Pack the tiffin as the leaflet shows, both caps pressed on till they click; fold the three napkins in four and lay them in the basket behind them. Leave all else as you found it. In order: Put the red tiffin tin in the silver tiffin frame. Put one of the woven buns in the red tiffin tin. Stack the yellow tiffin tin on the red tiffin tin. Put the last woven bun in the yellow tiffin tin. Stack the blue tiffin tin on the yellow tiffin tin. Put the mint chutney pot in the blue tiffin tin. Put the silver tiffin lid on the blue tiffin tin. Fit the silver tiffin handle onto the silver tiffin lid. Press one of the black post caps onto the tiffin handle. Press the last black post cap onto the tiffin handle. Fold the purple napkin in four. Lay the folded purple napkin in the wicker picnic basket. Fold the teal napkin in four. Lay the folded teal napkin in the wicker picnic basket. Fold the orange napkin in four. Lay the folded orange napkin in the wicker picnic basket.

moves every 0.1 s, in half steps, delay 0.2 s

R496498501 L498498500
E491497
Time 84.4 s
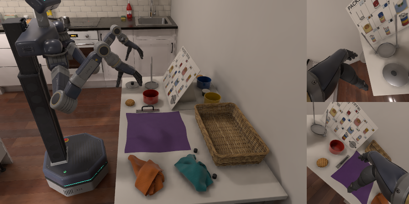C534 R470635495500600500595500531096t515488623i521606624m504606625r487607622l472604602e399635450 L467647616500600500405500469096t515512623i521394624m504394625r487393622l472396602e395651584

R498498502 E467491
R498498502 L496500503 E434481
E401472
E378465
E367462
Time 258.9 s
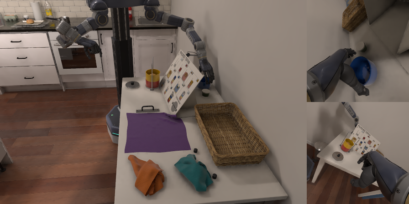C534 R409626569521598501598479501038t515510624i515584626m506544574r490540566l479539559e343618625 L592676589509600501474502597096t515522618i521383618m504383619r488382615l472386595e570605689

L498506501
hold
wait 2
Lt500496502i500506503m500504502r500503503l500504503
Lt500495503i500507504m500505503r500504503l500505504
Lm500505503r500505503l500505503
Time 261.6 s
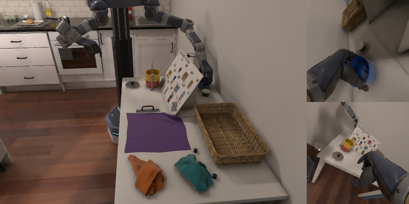C534 R409626569521598501598479501038t515510624i515584626m506544574r490540566l479539559e343618625 L592678588508600499474503597096t515514622i521396625m504399625r487402622l473409608e569607688

L501466507
L497448513502500499500i498510503m501510500r501502500
L491446533502496499500
L487452554502492499500
L485460564500490500500e508472561
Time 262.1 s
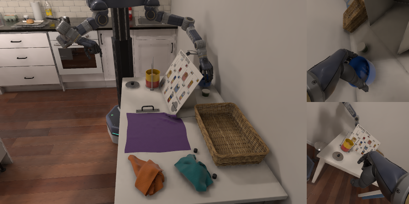C534 R409626569521598501598479501038t515510624i515584626m506544574r490540566l479539559e343618625 L593672589509600501475502597096t515514622i522397625m504399625r487402622l473409608e571603690

L484464567500490500500e505472560
L484466567501490502500e501476561
L483464565501492502500e498474561
L477460560500490500500
L468458556500488500500
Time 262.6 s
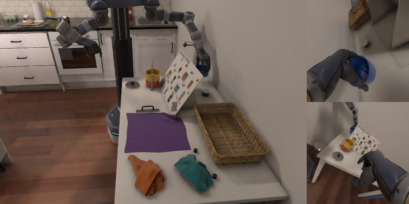C534 R409626570521598501598479501038t515510624i515584626m506544574r490540566l479539559e343618625 L589661606509600502466502594096t515513623i521396625m504398625r487401622l473408608e573595707

L458452544500486500500
L451452535501484502500
L446452526501482502500e499470508
L445452521501482502500e500468500
L444454520500482500500e501470492
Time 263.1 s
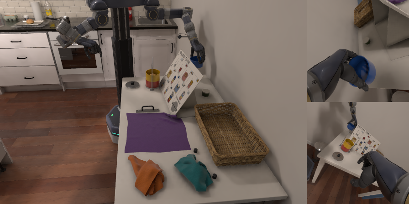C534 R409626570521598501598479501038t515510624i515584626m506544574r490540566l479539559e343618625 L580649619509600502455502589096t515513623i521396625m504398625r487401622l473408608e571589720

L442454521500482500500
L442452521501482502500
L441452519501482502500t499475505m501512500r501504501
L441454517500484500500
L439456514500484500500e502462458
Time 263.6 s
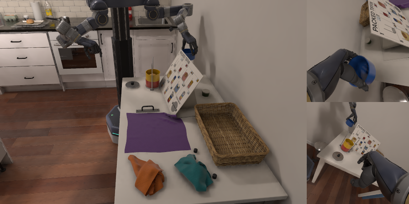C534 R409626569521598501598479501038t515510624i515584626m506544574r490540566l479539559e343618625 L564637625508600504440502580096t515513623i521396625m504398625r487401621l473408608e571581719

L435462509501482502500e503460443
L430470503503482500500e508482424
L428478494503484500500e507504404
L426484488501484502500e501516391
L426486485500484500500
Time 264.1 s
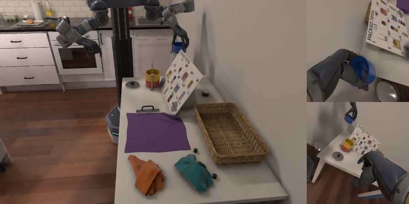C534 R409626570521598501598479501038t515510624i515584626m506544574r490540566l479539559e343618625 L547626628508600505428502569096t515513623i521396625m504398625r487401622l473408608e572573707

L425488484500484500500e475474386
L425488484501484502500e467470393
L426488485501484502500e456462402
L431490476500486500500e447454409
L438490465500486500500e442456419
